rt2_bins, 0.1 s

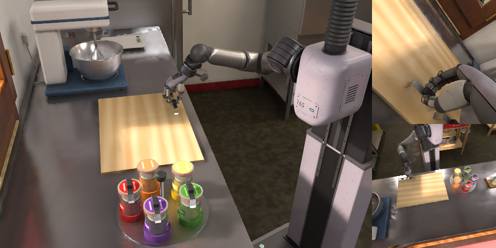R 331 -436 919, 0 0 -100, 94 -34 0, 10, tips 13 29 104, 20 51 105, 6 51 105, -8 34 53. Base. Camera 964 690 1658, -44 -72 -55, -85 52 0

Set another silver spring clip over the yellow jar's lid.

0 136 143 134 128 128 128 255 128 128 128 128 128 128 128 128 128 128 128 128 128 128 128
